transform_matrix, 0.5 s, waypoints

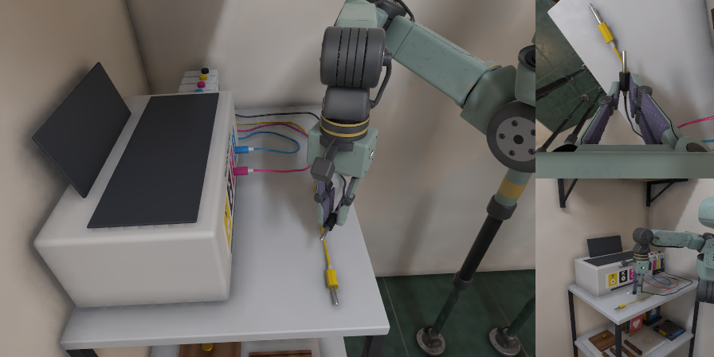R 542 52 66, 3 5 -100, 87 -50 0, 14. Camera 634 463 479, 2 -77 -63, -100 2 -5
matrix: 0.496 0.868 0.029 0.542 0.866 -0.497 0.052 0.052 0.060 -0.001 -0.998 0.066; gripper: 0.014

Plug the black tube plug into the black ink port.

matrix: 0.911 0.407 0.059 0.578 0.407 -0.913 0.021 0.022 0.062 0.004 -0.998 0.079; gripper: 0.000
